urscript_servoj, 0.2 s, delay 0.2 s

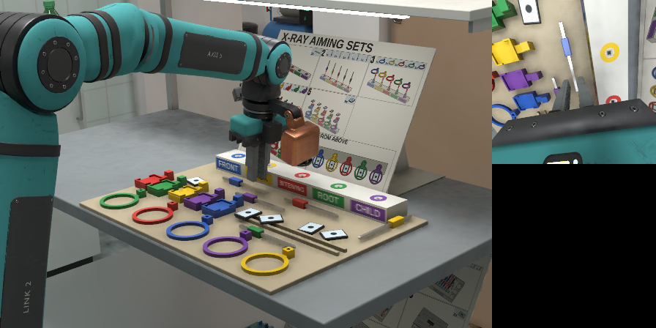R joints -35 10 95 8 73 103, 614 430 48, -5 13 -99, 94 35 0, 15. Camera 92 -961 545, 32 90 -31, 94 -35 -4
servoj([-0.6189, 0.1733, 1.6541, 0.1378, 1.2750, 1.7934])
rq_move(219)

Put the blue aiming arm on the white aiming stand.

servoj([-0.6185, 0.1823, 1.6881, 0.1399, 1.2323, 1.7866])
